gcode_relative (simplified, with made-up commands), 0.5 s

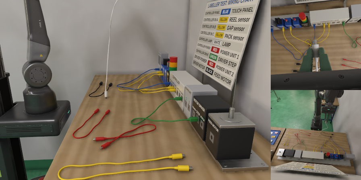R 509 106 1380, 41 -1 -91, -1 -100 0, 13. Base. Camera 455 -1025 1242, 6 95 -30, 100 -7 -1

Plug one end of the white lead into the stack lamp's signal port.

G91 G1 X20.0 Y16.5 Z-65.1 A0.1 B0.4 C-0.2 S0.0
